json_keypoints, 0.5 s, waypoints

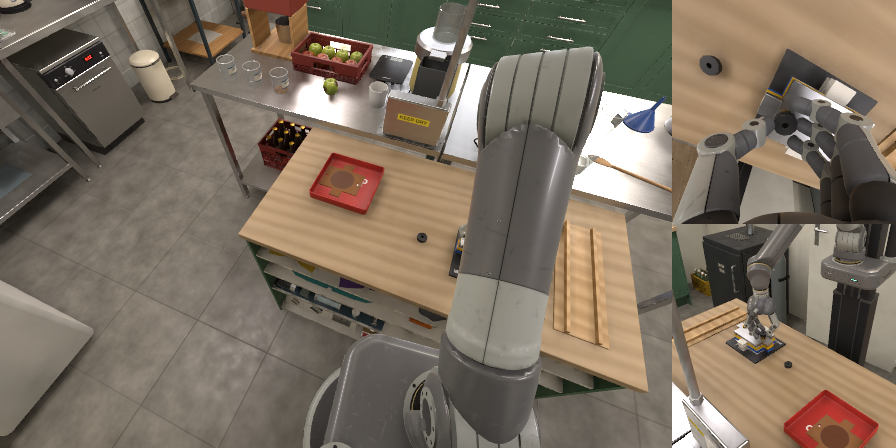R 554 -114 964, 0 0 -100, 30 -95 -1, 27, tips 0 -24 176, 30 19 177, 0 26 178, -30 17 177. Base. Camera 8 175 1729, 53 14 -83, 26 -97 0
{"arm": {"points": [554.3, -114.3, 1083.8, 546.8, -91.5, 963.9, 560.9, -136.0, 963.7], "thumb": [0.0, -24.0, 175.5], "index": [30.3, 19.4, 176.8], "middle": [0.0, 26.0, 178.0], "ring": [-30.3, 16.6, 176.6]}, "base": [0.0, 0.0, 0.000]}

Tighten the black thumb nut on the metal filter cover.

{"arm": {"points": [555.9, -114.9, 1084.2, 567.2, -103.6, 964.2, 544.3, -125.9, 964.2], "thumb": [0.0, -14.1, 171.8], "index": [30.3, 17.5, 176.2], "middle": [0.0, 17.0, 176.0], "ring": [-30.3, 16.0, 176.5]}, "base": [-0.1, 0.0, 0.000]}
